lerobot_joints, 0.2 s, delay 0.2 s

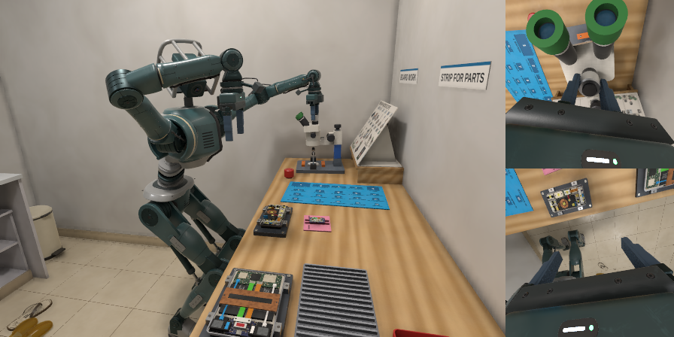R joints -2 126 28 106 -48 100 -150, 336 -343 332, 0 0 -100, 0 -100 0, 110. L joints 121 43 -108 55 -75 104 -10, 551 396 283, 3 1 -100, 34 94 2, 35. Torso joints 263. Base. Camera 600 -1190 484, -23 93 -29, 97 23 -5
{"right_j1.pos": -2.0, "right_j2.pos": 125.8, "right_j3.pos": 27.8, "right_j4.pos": 106.1, "right_j5.pos": -48.1, "right_j6.pos": 99.9, "right_j7.pos": -150.4, "right_grip.pos": 100, "left_j1.pos": 120.7, "left_j2.pos": 43.3, "left_j3.pos": -107.7, "left_j4.pos": 55.1, "left_j5.pos": -74.9, "left_j6.pos": 103.9, "left_j7.pos": -9.6, "left_grip.pos": 32, "t1.pos": 262.6, "forward.pos": 0.0, "left.pos": 0.0, "turn_left.pos": 0.0}

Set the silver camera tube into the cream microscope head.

{"right_j1.pos": -2.1, "right_j2.pos": 125.7, "right_j3.pos": 27.7, "right_j4.pos": 106.3, "right_j5.pos": -48.2, "right_j6.pos": 99.7, "right_j7.pos": -150.3, "right_grip.pos": 100, "left_j1.pos": 119.9, "left_j2.pos": 43.4, "left_j3.pos": -107.0, "left_j4.pos": 55.1, "left_j5.pos": -75.5, "left_j6.pos": 104.1, "left_j7.pos": -47.0, "left_grip.pos": 0, "t1.pos": 264.3, "forward.pos": 0.0, "left.pos": -0.3, "turn_left.pos": 0.0}
